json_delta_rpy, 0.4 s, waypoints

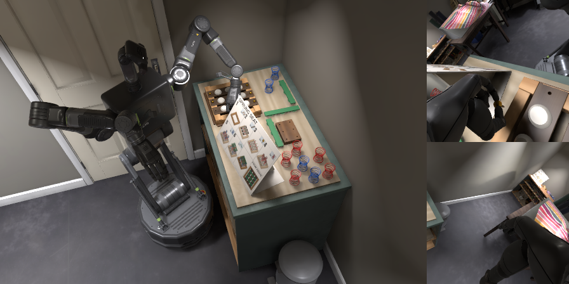R 397 -175 463, 0 0 -100, 100 0 0, 96, tips 15 -12 123, 21 106 124, 4 106 125, -13 107 122, -28 104 102. L 136 448 111, 2 0 -100, -52 85 -1, 3, tips 18 -35 106, 20 -61 108, 7 -45 62, -10 -42 56, -22 -42 51. Base. Camera 1188 -463 1607, -50 36 -79, 66 75 -8

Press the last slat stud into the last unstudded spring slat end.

{"right": {"position": {"x": 0.0, "y": 0.1, "z": 0.0}}, "left": {"position": {"x": -83.8, "y": -37.6, "z": -11.3}, "rotation": {"roll": -0.6, "pitch": 0.0, "yaw": -12.8}, "grip": 0.00, "thumb": {"thumb_x": 1.1, "thumb_y": -9.3, "thumb_z": -4.7}, "index": {"index_x": 0.6, "index_y": 10.0, "index_z": -5.6}, "middle": {"middle_x": 0.0, "middle_y": 0.1, "middle_z": 0.5}, "ring": {"ring_x": -0.2, "ring_y": 0.2, "ring_z": 0.1}, "little": {"little_x": 0.4, "little_y": 0.0, "little_z": -0.1}}}
